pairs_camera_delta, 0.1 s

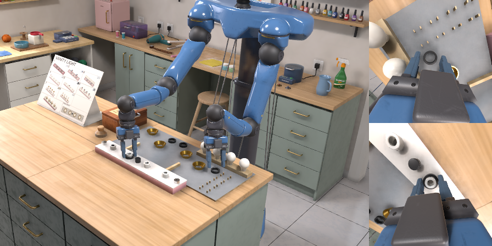R -243 136 1921, 4 98 21, -95 10 -31, 39. L 136 179 1880, 3 99 10, -98 4 -19, 52. Base. Camera 999, 4 -90 -43

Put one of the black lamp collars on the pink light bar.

R: position x=+0 y=+2 z=+1 grip=-8 | L: position x=+0 y=+0 z=+0 | base forward=+0 left=+0 turn_left=+0.0
